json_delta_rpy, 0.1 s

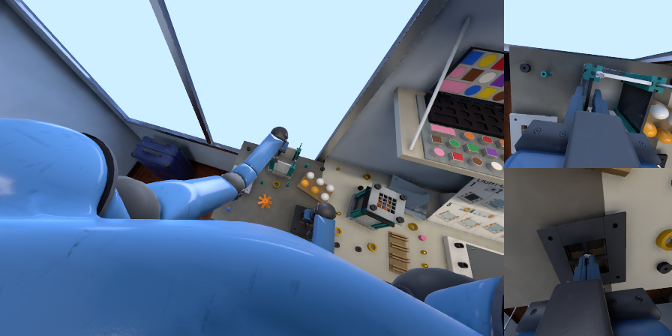R 307 -221 43, 0 0 -100, -4 -100 0, 5. L 624 21 132, 29 -3 -96, -12 -99 0, 21. Base. Camera 91 17 935, 43 12 -89, 28 -96 0

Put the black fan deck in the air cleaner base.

{"right": {"position": {"x": 0.1, "y": -0.1, "z": 7.5}, "grip": 0.00}, "left": {"position": {"x": -0.7, "y": -0.3, "z": 11.6}}}
